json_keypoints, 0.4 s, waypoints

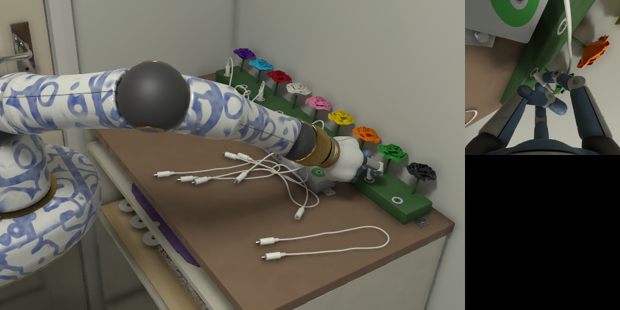R 709 -239 906, 83 2 -55, 55 3 83, 17, tips 0 28 102, 11 2 143, -11 1 143. Base. Camera -67 -922 1585, 45 70 -55, 85 -52 4
{"arm": {"points": [609.3, -240.8, 972.1, 698.9, -239.4, 890.1, 719.6, -238.4, 921.3], "thumb": [0.0, 28.4, 102.4], "index": [10.9, 2.1, 143.5], "middle": [-10.5, 0.8, 143.4]}, "base": [0.0, 0.0, 0.000]}

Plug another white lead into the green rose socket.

{"arm": {"points": [608.2, -241.5, 957.8, 697.6, -239.9, 875.8, 717.8, -239.0, 905.9], "thumb": [0.0, 28.2, 101.9], "index": [-9.5, -4.6, 131.2], "middle": [10.2, -4.4, 131.1]}, "base": [-0.1, 0.1, 0.000]}
